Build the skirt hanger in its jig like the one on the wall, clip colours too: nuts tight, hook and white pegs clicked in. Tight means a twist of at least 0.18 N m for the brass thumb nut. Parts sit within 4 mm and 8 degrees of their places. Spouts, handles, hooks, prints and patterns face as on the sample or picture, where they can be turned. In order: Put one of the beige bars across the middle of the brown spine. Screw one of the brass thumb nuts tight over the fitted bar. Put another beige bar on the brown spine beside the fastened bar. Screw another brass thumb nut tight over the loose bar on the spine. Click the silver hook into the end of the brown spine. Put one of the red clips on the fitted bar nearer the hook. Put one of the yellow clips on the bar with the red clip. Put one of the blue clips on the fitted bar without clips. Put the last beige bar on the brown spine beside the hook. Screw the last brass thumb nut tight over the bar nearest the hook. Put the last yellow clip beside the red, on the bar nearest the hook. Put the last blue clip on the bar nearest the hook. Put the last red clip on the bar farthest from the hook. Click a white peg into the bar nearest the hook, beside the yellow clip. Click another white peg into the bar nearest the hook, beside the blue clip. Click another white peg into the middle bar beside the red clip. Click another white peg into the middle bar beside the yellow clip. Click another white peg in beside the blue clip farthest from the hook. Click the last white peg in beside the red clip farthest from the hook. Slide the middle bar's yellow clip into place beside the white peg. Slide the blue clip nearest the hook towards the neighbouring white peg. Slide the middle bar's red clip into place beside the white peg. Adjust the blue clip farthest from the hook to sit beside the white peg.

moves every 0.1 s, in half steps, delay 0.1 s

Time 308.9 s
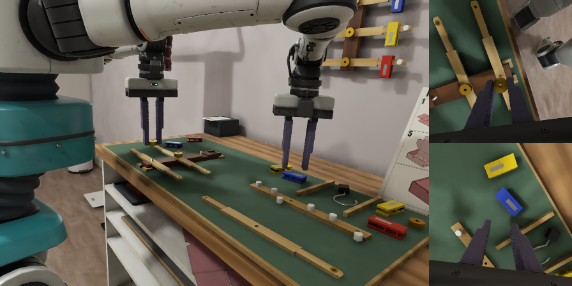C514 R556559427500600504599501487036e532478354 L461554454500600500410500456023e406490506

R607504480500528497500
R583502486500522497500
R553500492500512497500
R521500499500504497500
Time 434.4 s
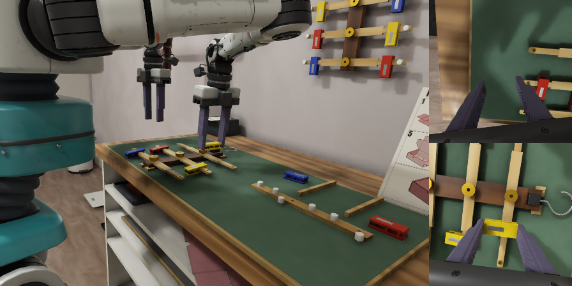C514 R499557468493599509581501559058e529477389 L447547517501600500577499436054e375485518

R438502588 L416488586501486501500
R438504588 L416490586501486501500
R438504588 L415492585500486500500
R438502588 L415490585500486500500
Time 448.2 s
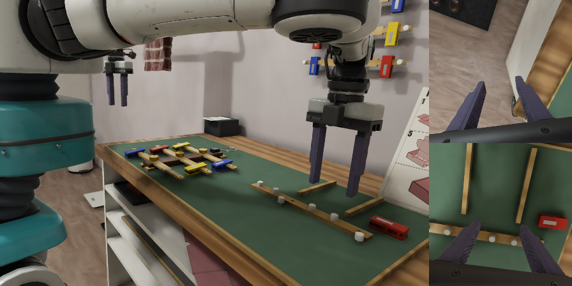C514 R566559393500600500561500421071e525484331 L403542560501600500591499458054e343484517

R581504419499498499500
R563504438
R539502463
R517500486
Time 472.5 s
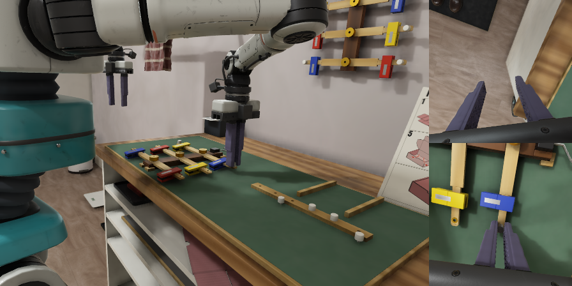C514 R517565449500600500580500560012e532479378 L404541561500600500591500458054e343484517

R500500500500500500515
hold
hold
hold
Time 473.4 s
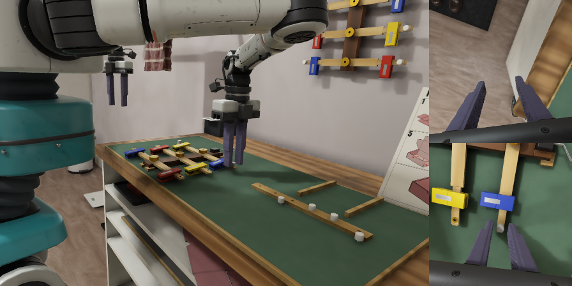C514 R517565449500600500580500559027e532479378 L404541560500600500591500458054e343484517

R540462438e502482429
R557478406
R566494392
R569504389
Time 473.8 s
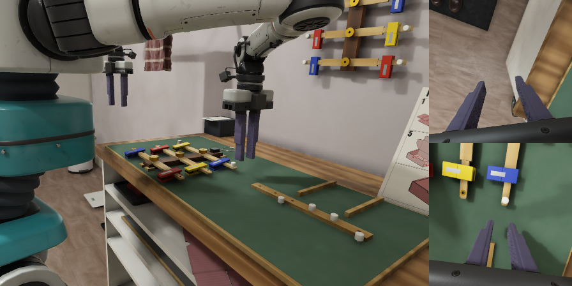C514 R525557436500600501580499559027e533476362 L403542561501600500591499458054e343484517

R569508389
R569508389
R569506389
R566506395
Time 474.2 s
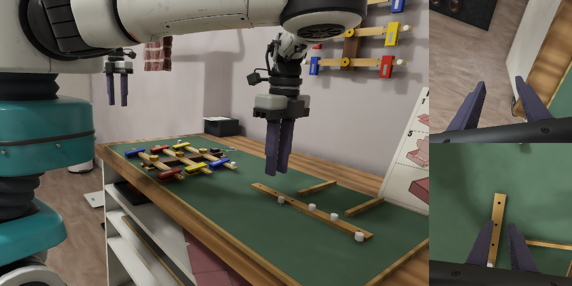C514 R540558412500600501580500560027e528482337 L404541560501600500591499458054e343484517

R552506415
R537504440
R519502471
hold
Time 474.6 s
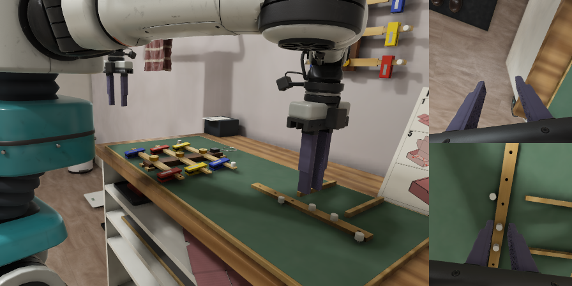C514 R552559393500600501580500560027e521486324 L404541560501600500591499458054e343484517

R500500500
hold
R500504500
R500520500
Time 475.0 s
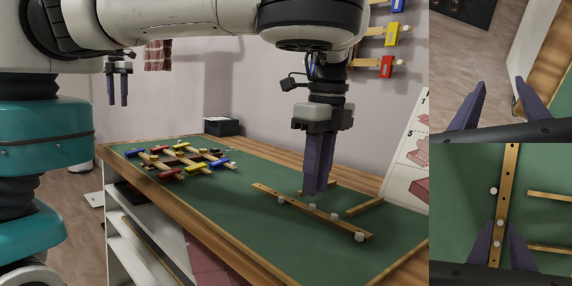C514 R553559392500600500580500560027e521487324 L404541560501600500591500458054e343484517

R500534500
R500538500
R500532500
R500518500
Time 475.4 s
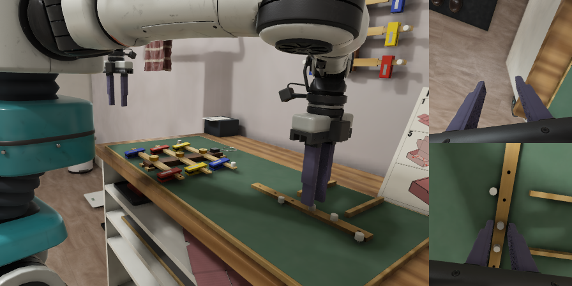C514 R553565392500600500580500559027e522487324 L404541560500600500591500458054e343484517

hold
hold
R500500500500500500473
hold
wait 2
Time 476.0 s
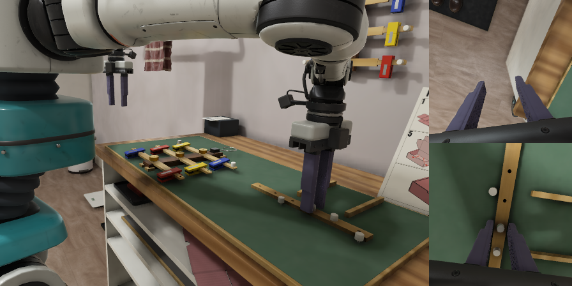C514 R553568392500600500580500559027e522487324 L404541560500600500591500458054e343484517

hold
hold
hold
R499482501
R497456503
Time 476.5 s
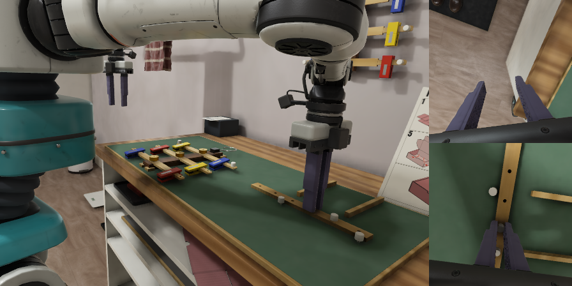C514 R553567392500600500580500560012e522487325 L404541560500600500591500458054e343484517

R479442522
R453442552
R434456576e524474546
R422480587e530470562
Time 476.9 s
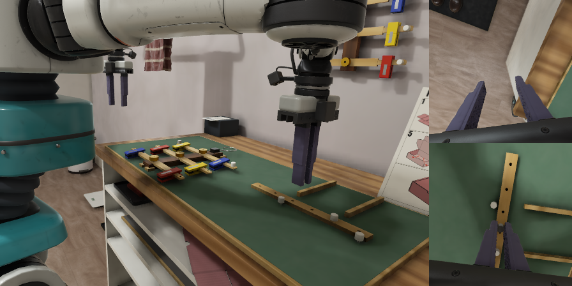C514 R546555400500600500580499559012e523486326 L404541560500600500591500458054e343484517

R418494591e531472575
R416500592e530474587
R416500592
R416502592
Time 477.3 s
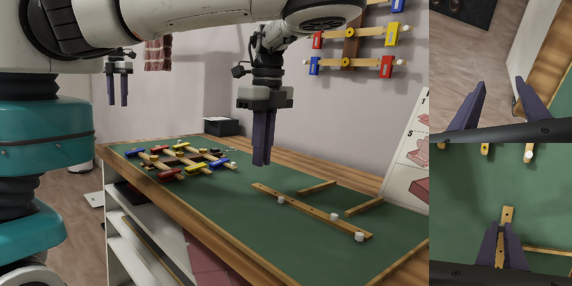C514 R528554420501600499580500559012e530479343 L404541560500600500591500458054e343484517

R416500592
R416500592e505478611
R418500593
R418500593
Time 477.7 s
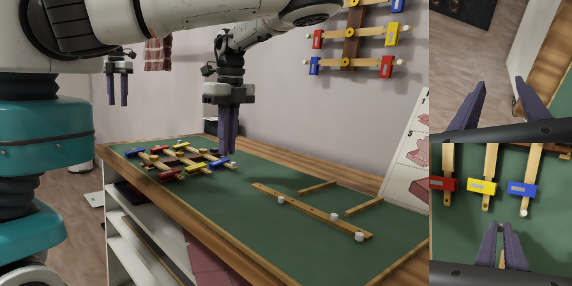C514 R509554440500600499580500559012e532474367 L404541560500600500591500458054e343484517

R416500592
R416500592
R416500592e457492609
R416500592
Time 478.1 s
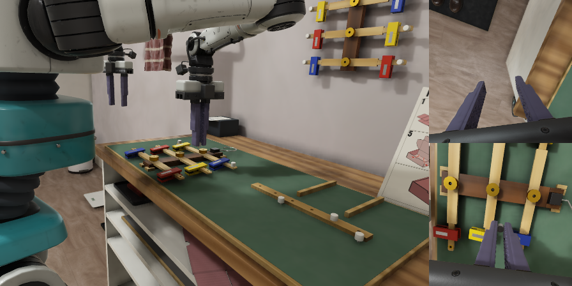C514 R490554460500600499580500559012e527473393 L404541560500600500591500458054e343484517

R418498593
R416500592
R418500591
R421498591503502500500
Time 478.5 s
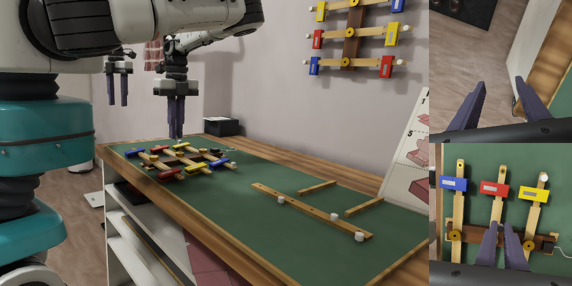C514 R471554480500600499580501559012e513473416 L404541560500600500591500458054e343484517

R431500578
R447500560
R469500537
hold
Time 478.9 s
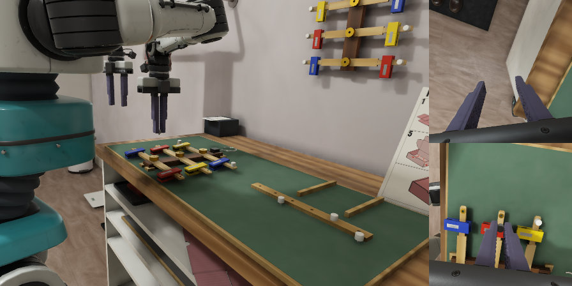C514 R457554496500600500581500559012e496476431 L403542561500600500591500458054e343484517

hold
R503500500
hold
R500504500
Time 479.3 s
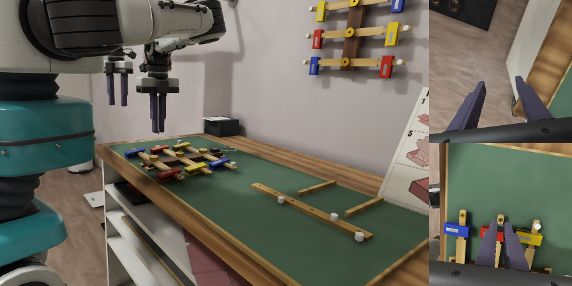C514 R456554497500600500581500559012e495476432 L404541560500600500591500458054e343484517

R500526500
R500544500
R501542499500498500500
R503532500499498499500
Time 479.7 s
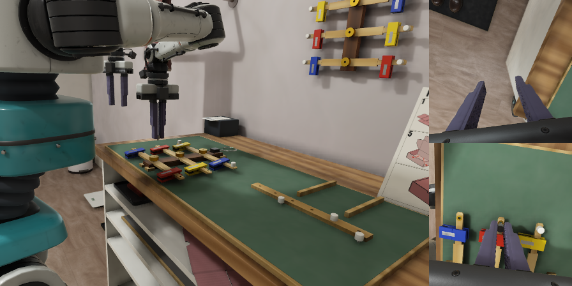C514 R456560496500600500581500559012e494479433 L404542561500600500591500458054e343484517

R501526501494500497500
R499522501492500494500
R497520500492500494500
R499520499496500496500
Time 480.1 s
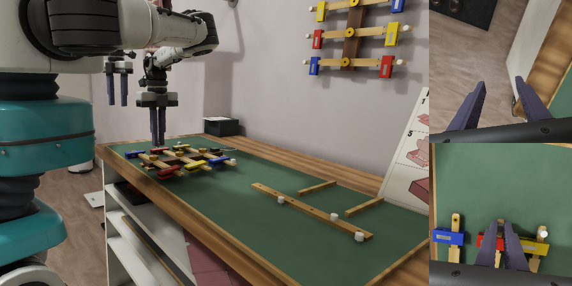C514 R456566497503600496581500559012e491483435 L404542561500600500591500458054e343484517

R500520500
R501524499
R501524499
hold
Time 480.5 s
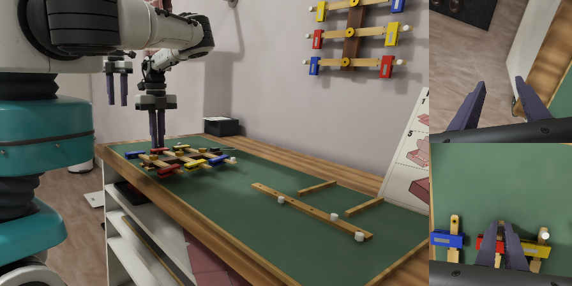C514 R456568497504600495581500559012e489484436 L403541560501600500591500458054e343484517

R501518499497500500500
hold
hold
hold
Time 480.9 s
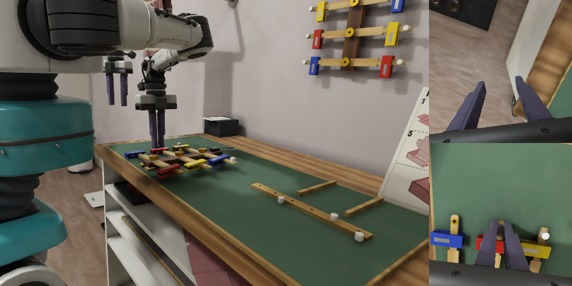C514 R456568497505600494581500559012e488485436 L403541560501600500591500458054e343484517

hold
R501506499501500501500
R501496499503500503500
R501488499508500506500
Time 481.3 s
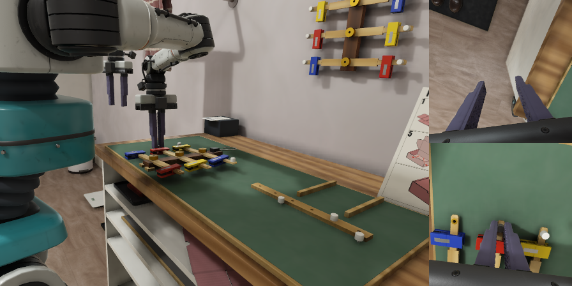C514 R456568497504600495581500559012e489484436 L403542560501600500591500458054e343484517

R501482499510500507500
R501488499507500504500
hold
hold
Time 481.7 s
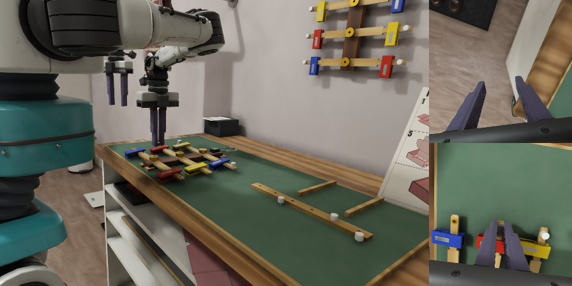C514 R456565497500600500581500559012e494483433 L404541560501600500591500458054e343484517

hold
hold
R500498500500500500515
hold
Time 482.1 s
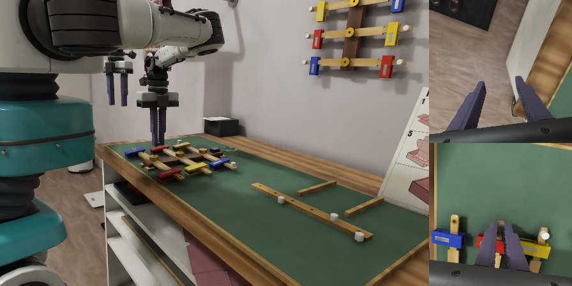C514 R456565497500600500581500559012e494482433 L404541560501600500591500458054e343484517

hold
hold
hold
hold
